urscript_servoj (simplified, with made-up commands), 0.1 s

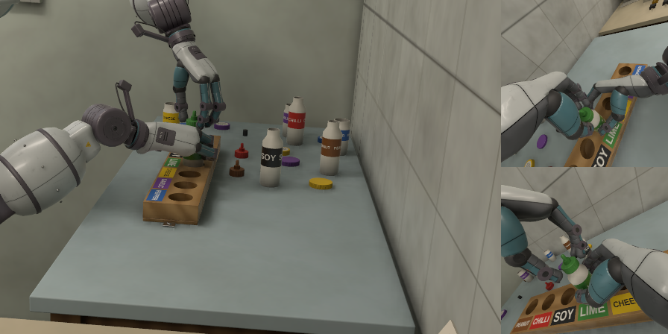R joints 38 12 -39 118 15 -51 77, 613 191 81, 9 88 -47, 99 -10 0, 40, tips 22 26 153, 34 86 154, 9 88 154. L joints 119 67 -102 129 61 -54 45, 610 195 153, -2 0 -100, -89 46 2, 42, tips 21 -27 154, 34 -89 155, 9 -89 154. Torso joints 454. Base. Camera 1040 -1432 554, -17 94 -29, 98 20 7
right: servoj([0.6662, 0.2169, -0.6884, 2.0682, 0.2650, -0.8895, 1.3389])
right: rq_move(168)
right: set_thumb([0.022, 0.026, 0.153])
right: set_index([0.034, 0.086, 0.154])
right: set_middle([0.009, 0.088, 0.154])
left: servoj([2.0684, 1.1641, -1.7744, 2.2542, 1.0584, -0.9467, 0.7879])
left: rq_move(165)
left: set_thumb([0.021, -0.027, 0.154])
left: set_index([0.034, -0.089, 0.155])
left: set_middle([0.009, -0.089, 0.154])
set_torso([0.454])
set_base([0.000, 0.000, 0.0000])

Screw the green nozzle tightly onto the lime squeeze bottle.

right: servoj([0.6661, 0.2169, -0.6883, 2.0676, 0.2662, -0.8897, 1.3395])
right: rq_move(201)
right: set_thumb([0.024, 0.048, 0.148])
right: set_index([0.033, 0.076, 0.152])
right: set_middle([0.009, 0.076, 0.150])
left: servoj([2.0275, 1.1067, -1.7358, 2.3059, 0.8768, -1.1940, 1.2349])
left: set_thumb([0.022, -0.026, 0.153])
